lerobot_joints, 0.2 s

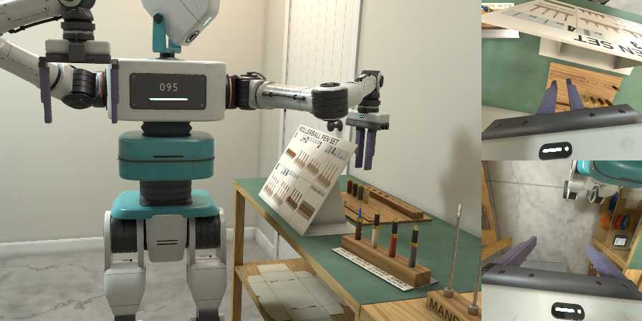R joints 126 49 -90 113 -57 105 -112, 350 -200 351, 0 0 -100, 0 100 0, 128. L joints 89 25 81 114 -93 -99 -24, 112 600 180, 0 0 -100, -91 -42 0, 24. Torso joints 389. Base. Camera 1437 -66 486, -96 20 -21, 20 98 3
{"right_j1.pos": 125.9, "right_j2.pos": 48.8, "right_j3.pos": -90.2, "right_j4.pos": 112.7, "right_j5.pos": -57.0, "right_j6.pos": 104.7, "right_j7.pos": -111.7, "right_grip.pos": 100, "left_j1.pos": 89.0, "left_j2.pos": 25.2, "left_j3.pos": 81.3, "left_j4.pos": 113.7, "left_j5.pos": -92.7, "left_j6.pos": -98.8, "left_j7.pos": -24.3, "left_grip.pos": 19, "t1.pos": 389.4, "forward.pos": 0.0, "left.pos": 0.0, "turn_left.pos": 0.0}

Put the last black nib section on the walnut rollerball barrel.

{"right_j1.pos": 125.9, "right_j2.pos": 48.7, "right_j3.pos": -90.2, "right_j4.pos": 112.7, "right_j5.pos": -57.0, "right_j6.pos": 104.7, "right_j7.pos": -111.7, "right_grip.pos": 100, "left_j1.pos": 89.2, "left_j2.pos": 33.1, "left_j3.pos": 82.0, "left_j4.pos": 114.7, "left_j5.pos": -92.7, "left_j6.pos": -98.0, "left_j7.pos": -24.1, "left_grip.pos": 19, "t1.pos": 389.5, "forward.pos": 0.3, "left.pos": 0.0, "turn_left.pos": 0.0}
